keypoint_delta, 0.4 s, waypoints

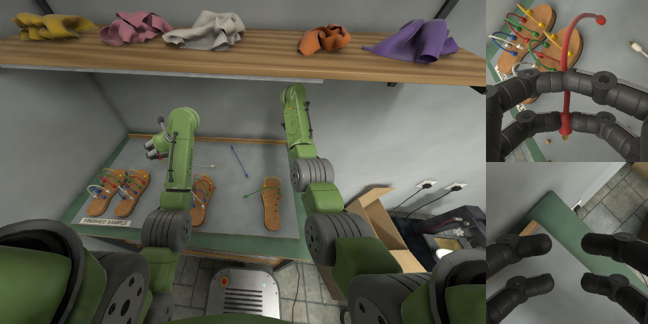R 264 545 624, 32 91 27, 65 0 -76, 21, tips 19 -18 131, 18 19 131, -18 19 130, -18 -19 130. L -346 493 433, -67 73 12, 63 48 61, 0, tips 22 4 128, 18 -6 132, -18 -11 130, -18 10 130. Base. Camera 724, 0 78 62, 100 0 0

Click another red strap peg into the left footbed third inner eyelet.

R500500500504500497498500504t500500500i500500500m500500501r500500500 L597496469453415558460425547t496477478i500538459m500537466r500463464 B500500500
